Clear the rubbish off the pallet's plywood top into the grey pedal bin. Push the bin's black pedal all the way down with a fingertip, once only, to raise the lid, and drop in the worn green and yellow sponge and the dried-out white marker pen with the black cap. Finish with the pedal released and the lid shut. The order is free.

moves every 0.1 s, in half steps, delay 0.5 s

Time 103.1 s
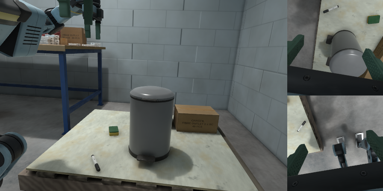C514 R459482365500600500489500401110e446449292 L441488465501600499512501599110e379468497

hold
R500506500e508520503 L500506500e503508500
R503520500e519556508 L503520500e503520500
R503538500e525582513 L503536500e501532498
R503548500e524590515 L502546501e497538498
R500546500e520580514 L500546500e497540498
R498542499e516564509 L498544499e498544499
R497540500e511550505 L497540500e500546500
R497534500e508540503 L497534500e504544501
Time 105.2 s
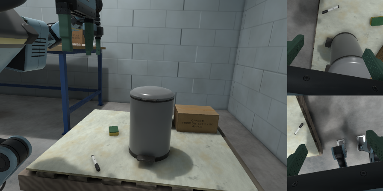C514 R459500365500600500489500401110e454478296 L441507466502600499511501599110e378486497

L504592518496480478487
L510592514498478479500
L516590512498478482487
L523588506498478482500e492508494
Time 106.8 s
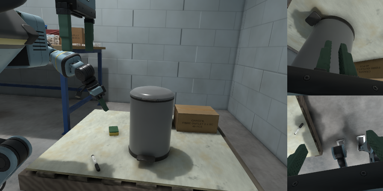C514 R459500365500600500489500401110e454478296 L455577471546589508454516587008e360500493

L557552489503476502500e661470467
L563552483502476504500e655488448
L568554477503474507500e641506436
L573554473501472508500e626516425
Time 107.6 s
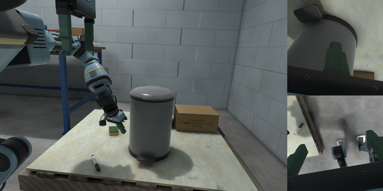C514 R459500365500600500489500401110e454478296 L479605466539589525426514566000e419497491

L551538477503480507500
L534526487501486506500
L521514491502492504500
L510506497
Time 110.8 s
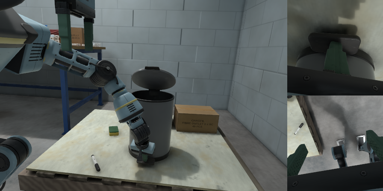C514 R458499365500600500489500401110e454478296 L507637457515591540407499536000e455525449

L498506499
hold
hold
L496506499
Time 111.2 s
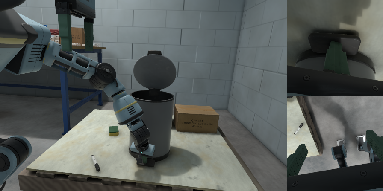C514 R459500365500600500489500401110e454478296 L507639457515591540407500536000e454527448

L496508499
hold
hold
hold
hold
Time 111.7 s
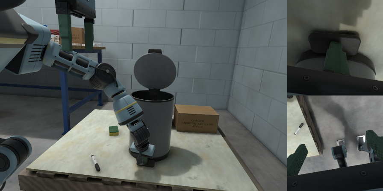C514 R459500365500600500489500401110e454478296 L507640457515591540407500536000e454528448

L494508501
L493510500498500499500
hold
L493508500499500502500
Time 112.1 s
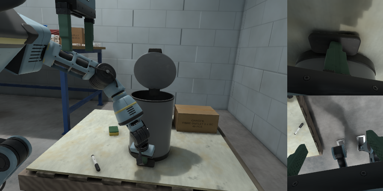C514 R459500365500600500489500401110e454478296 L507640457516591539407500536000e454528448

hold
hold
L493510500
L490512500
hold
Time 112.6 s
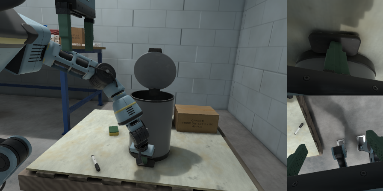C514 R459500365500600500489500401110e454478296 L507640457517590539407502537000e454527448

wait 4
L490514500
hold
hold
L538426495512498486500
L587338488524494470500
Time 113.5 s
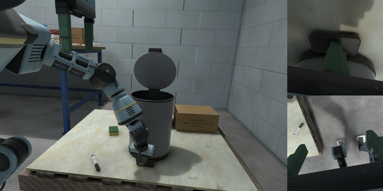C514 R459500365500600500489500401110e454478296 L507640457517590539407502537000e454527449

L613274482530484458500
L599254477530474455500
L572248482532474459500e513380499
L535254493538478468500e494414518
L486294541549476483500e479456539
L431350611564466503500e472472546
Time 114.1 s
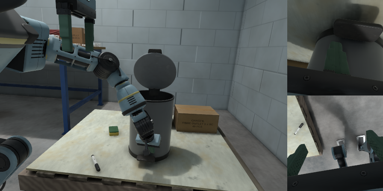C514 R459500365500600500489500401110e454478296 L516623456526584547407509535000e458516450

L411402633565464512500e476480537
L443450580540478509500e486490520
L482480526
L495488507
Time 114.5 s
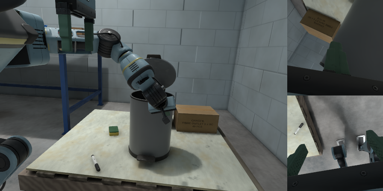C514 R459500365500600500489500401110e454478296 L531564453537556574408530524000e460492452

L500480507
L501464513500502500500
L502448521
L505436531498502499500
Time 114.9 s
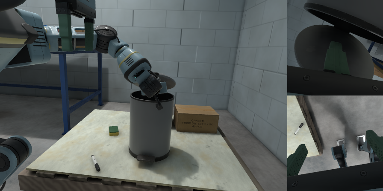C514 R459500365500600500489500401110e454478296 L518547473520529594403518515000e455487460

L508430537498504499500e472458526
L508428545498504499500e465456529
L509428550498504499500
L508434557498504499500
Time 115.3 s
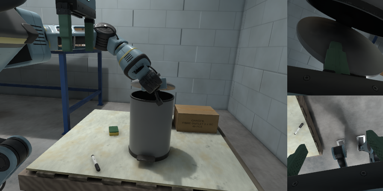C514 R459500365500600500489500401110e454478296 L517541475520528594403517515000e454485462

L510442561498506499500
L513448565498506499500
L511456567498504499500
L511464567498504499500
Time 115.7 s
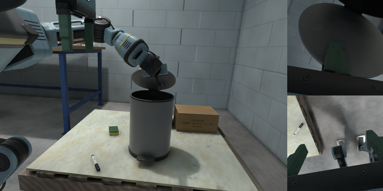C514 R459500365500600500489500401110e454478296 L519525484522529593403518518000e447476467

L511470567498504499500
L511476564498504499500
L510482559
L507488552498502499500
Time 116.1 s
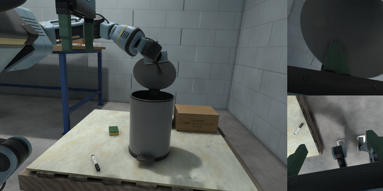C514 R459500365500600500489500401110e454478296 L521513498526530592404519521000e439472474

L508492545498504499500
L506496536
L504498525
L502500511
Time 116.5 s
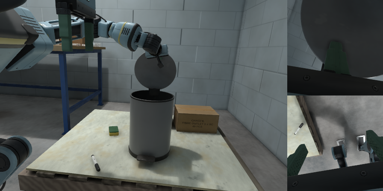C514 R459500365500600500489500401110e454478296 L524507512529532590405520523000e434472478

hold
L500500500
hold
hold
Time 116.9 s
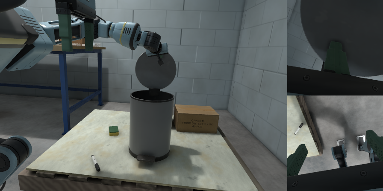C514 R459500365500600500489500401110e454478296 L525505521530532590405521525000e433473480

hold
L501502498
hold
L501500498
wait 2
L496506495500504503500
L489512487500508507500
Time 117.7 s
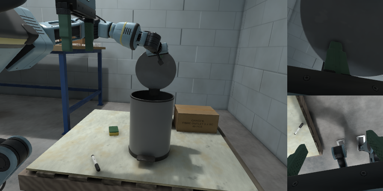C514 R459500365500600500489500401110e454478296 L525505522531532590405521525000e433473480

L481520482498514513500
L474528474497518518500
L467534467498522520500
L463536462498526523500
L462538461497528525500
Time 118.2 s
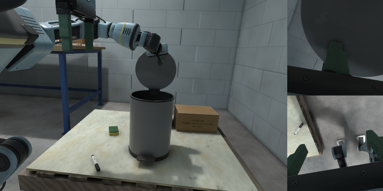C514 R459500365500600500489500401110e454478296 L525506521531532589406520526000e432473480

L460540459497526525500
L458544458495526524500
L457544457494526525500
L455546456496526527500
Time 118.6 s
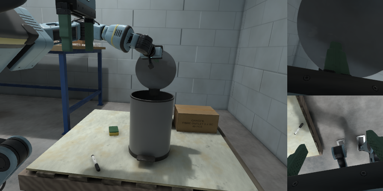C514 R459500365500600500489500401110e454478296 L519512515540539583409507540000e424475486

L456546454497526525510
L456548454495526524507
L456550454495526524511
L454550455497528525500
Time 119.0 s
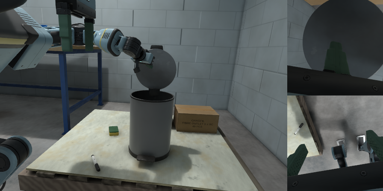C514 R459500365500600500489500401110e454478296 L511520507547548574418494556000e413482492

L452552456497528525506
L456552459495526524500
L457554460497526522506
L456556462498528523500
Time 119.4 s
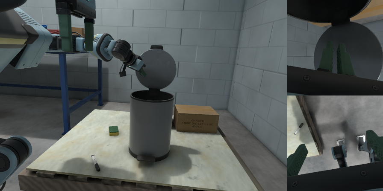C514 R459500365500600500489500401110e454478296 L500532495551561561435480574005e403493496

L458560463498528523507
L461562465497528522500e475518497
L463564466497530522506
L463566469497530522500
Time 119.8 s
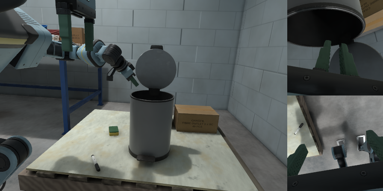C514 R459500365500600500489500401110e454478296 L490543486550571549457472586023e395504496

L463568469498530520507
L465570470498530520500
L465574470498530520506
L466578471496530519500
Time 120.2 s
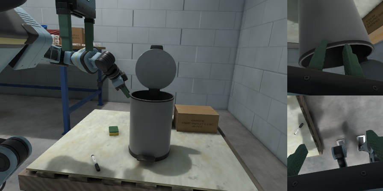C514 R459500365500600500489500401110e454478296 L481556477547580537481468593036e388511496

L468578472496530519506e509486504
L464580475496532519500e518476506
L465578477496532517505e525478503
L468566482497526515500
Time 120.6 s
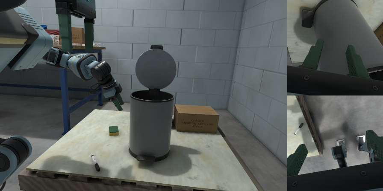C514 R459500365500600500489500401110e454478296 L474570471541587527505468595043e384513495

L476552485496520512500
L480544491499516509500e564448499
L477548491500518510500e605418486
Re500498500 L469560488500524514500e631428470
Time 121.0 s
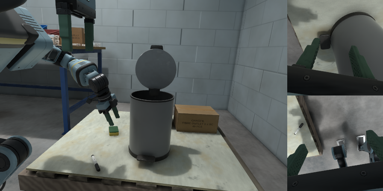C514 R459500365500600500489500401110e454478296 L466587465533593516532473591055e387510496

Re500500500 L464572485498530516500e618468461
L463574483497530518500
L462574481497530518500
R500500500 L465572480498532516500
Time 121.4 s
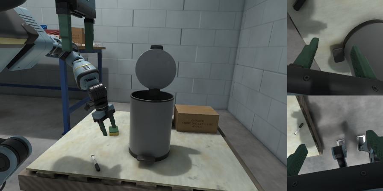C514 R459500365500600500489500401110e454478296 L459601462526596509550479584060e397502496

L465572480498532516500
L469566481498530516500
L473556483498526513500
L481540489499518509500
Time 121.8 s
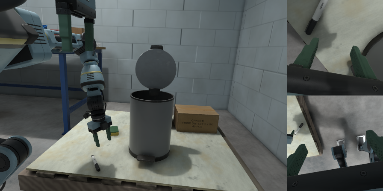C514 R459500365500600500489500401110e454478296 L451617459514599503569488571060e422494489

L489524495498510506500
L497510498
hold
hold
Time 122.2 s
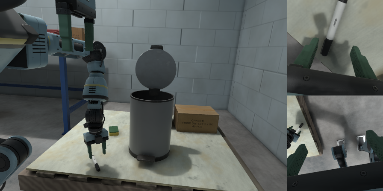C514 R459500365500600500489500401110e454478296 L444632454503600500585498553060e437503480

hold
hold
hold
L499498502
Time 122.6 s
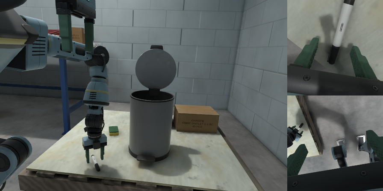C514 R459500365500600500489500401110e454478296 L442637453499600499588501547060e441508475

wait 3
L500502503
L498506506
L495508507
L494508508502502501500
L496508509
L497508508
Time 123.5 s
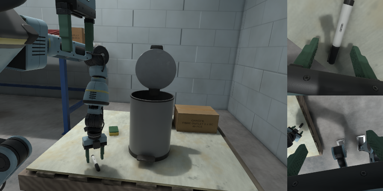C514 R459500365500600500489500401110e454478296 L442637453499600499588501547060e441508475

L497508508
L495508507
L497510505
L499510502
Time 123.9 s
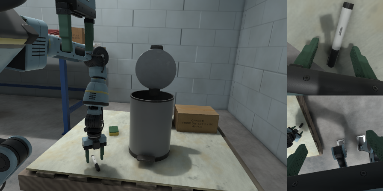C514 R459500365500600500489500401110e454478296 L441638454499600499589501547060e441509475

L500510500
L500510500
L500512500
L500512500
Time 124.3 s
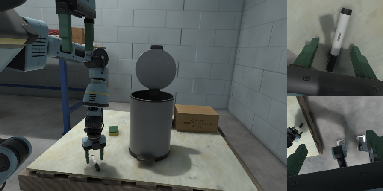C514 R459500365500600500489500401110e454478296 L441640456499600499589502546060e440510475

L500512500
L500510500
L500510500
L500500500
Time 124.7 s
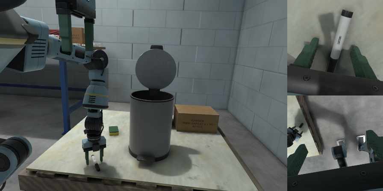C514 R459500365500600500489500401110e454478296 L440642456499600499589502546060e440512475

hold
hold
hold
L499500502500500500500
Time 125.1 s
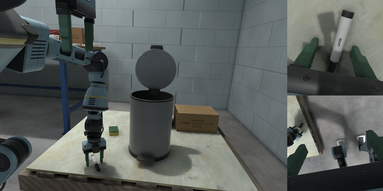C514 R459500365500600500489500401110e454478296 L440644456499600499589501546060e440514474

hold
hold
hold
L500496500500500500460
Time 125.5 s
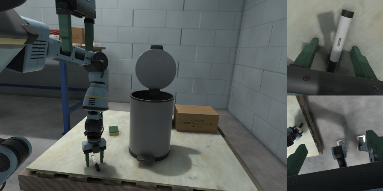C514 R459500365500600500489500401110e454478296 L441644456499600499589501546060e440514474

L500494500500500500460
L500498500500500500460
L500500500500500500460
L501500498500500500470
hold
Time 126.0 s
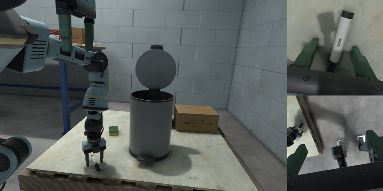C514 R459500365500600500489500401110e454478296 L440644456499600499589501546060e440514474

L500500500
L500494500
L500486500
L500468500
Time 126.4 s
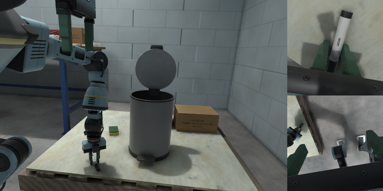C514 R459500365500600500489500401110e454478296 L440644456499600499589501546023e440514475

L500450500
L501440498
L501438498
L500450500
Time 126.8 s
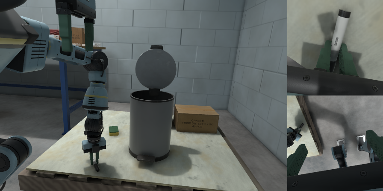C514 R459500365500600500489500401110e454478296 L440643456499600499589501546015e440513475

L500466500
L500482500
hold
hold
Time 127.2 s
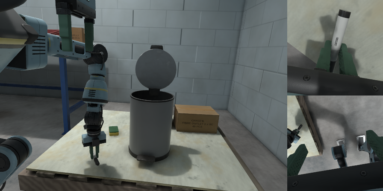C514 R459500365500600500489500401110e454478296 L441633456499600499589501546015e439504478

hold
hold
L504488498501498498500
L510470497502498497500
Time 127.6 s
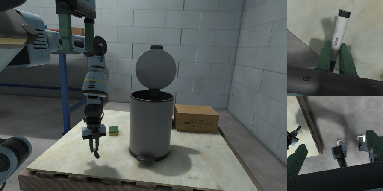C514 R459500365500600500489500401110e454478296 L441625456499600500589501546015e438496479

L512442496503494495500
L513420499506492495500
L519404501508490496500e494408491
L526398501508490496500
L533396501509490494500
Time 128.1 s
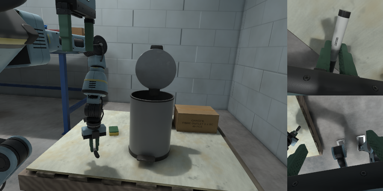C514 R459500365500600500489500401110e454478296 L441624456499600500588501547015e438495479

L538396505511488495500
L544398507510488497500e505392437
L552400510508490496500e488400445
L557406513509490494500e473420462
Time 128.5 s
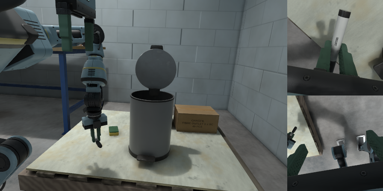C514 R459500365500600500489500401110e454478296 L444608456503600504586495551015e435481480

L562410517509488494500e460442484
L568414519509488494500e448468515
L571420524509490494500e446496538
L577426530509490494500e456516545
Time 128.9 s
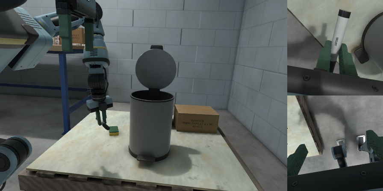C514 R459500365500600500489500401110e454478296 L451587457506599511581488557015e435457471

L579434537508488496500e480524532
L584446545508488496500
L589460551509488494500
L590478556510488493500
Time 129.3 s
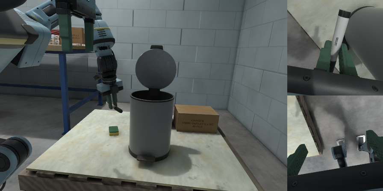C514 R459500365500600500489500401110e454478296 L466564461510598519575480563015e426444467

L591494562510490493500
L584516565508492496500
L576538566505494496500
L559558559
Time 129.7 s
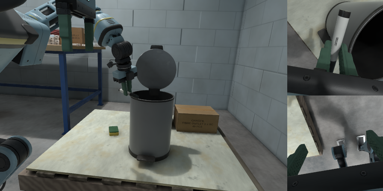C514 R459500365500600500489500401110e454478296 L483550469511596526568474568015e421448474

L541566546502500497500
L522554531
L510536517501500498534
L503518507
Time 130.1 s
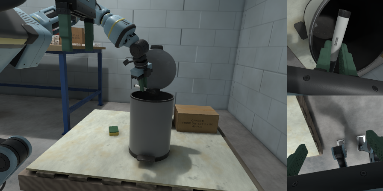C514 R459500365500600500489500401110e454478296 L501547480513594532562467571015e432454471

L502506501
hold
hold
hold
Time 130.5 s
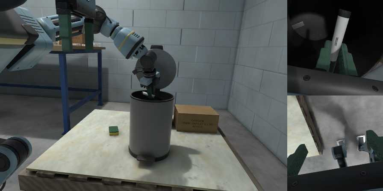C514 R459500365500600500489500401110e454478296 L512560492513593534560465572015e441467470

hold
hold
L500488500
L497472500500502500500e490480500
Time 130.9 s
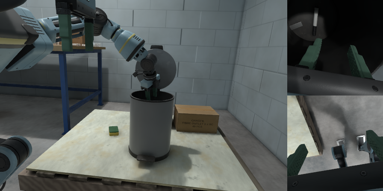C514 R459500365500600500489500401110e454478296 L513562493513593534560465572049e442468470

L485448504500504503500e477466505
L470430508504508505500
L443436518506514512500
L420452527508516516500
L405480531508518516500e429468531
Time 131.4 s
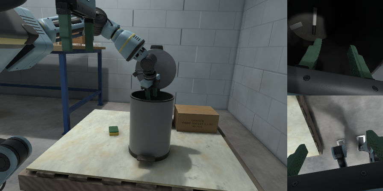C514 R459500365500600500489500401110e454478296 L513561493513593534560465572049e441468471

L398504533508518516507e434476527
L401526536510518517500e445486522
L403540537510518517515e456492518
L409548536510518517500e467494511
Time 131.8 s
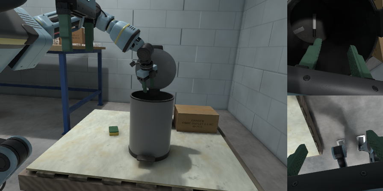C514 R459500365500600500489500401110e454478296 L508550494513593536565465568049e432459474

L413556536511518515509
L420564537511518515500
L427570537508518516508
L435578537508518516500
